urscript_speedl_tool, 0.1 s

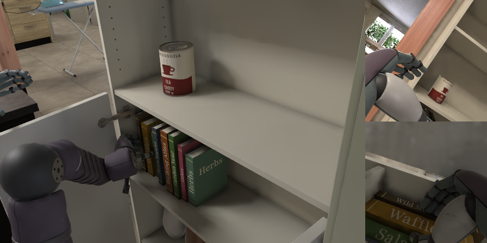R -180 638 974, 52 42 74, -82 0 57, 45, tips 15 12 140, 21 72 141, 4 72 140, -12 73 136, -28 76 121. L -478 331 826, 97 4 -23, -22 42 -88, 114, tips 15 24 137, 21 -109 141, 4 -109 141, -13 -110 136, -28 -111 118. Camera 753, -3 48 88, 100 7 0

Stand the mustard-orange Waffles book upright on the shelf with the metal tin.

speedl(in_tool([-0.021, -0.017, 0.043, 0.01, -0.03, -0.02]), a=5) # right
rq_move(155) # right
set_thumb([0.000, 0.000, 0.000]) # right
set_index([0.000, 0.000, 0.000]) # right
set_middle([0.000, 0.000, 0.000]) # right
set_ring([0.000, 0.000, 0.000]) # right
set_little([0.000, 0.000, 0.000]) # right
speedl(in_tool([0.000, 0.000, 0.000, 0.00, 0.00, 0.00]), a=5) # left
rq_move(0) # left
set_thumb([0.000, 0.000, 0.000]) # left
set_index([0.000, 0.000, 0.000]) # left
set_middle([0.000, 0.000, 0.000]) # left
set_ring([0.000, 0.000, 0.000]) # left
set_little([0.000, 0.000, 0.000]) # left
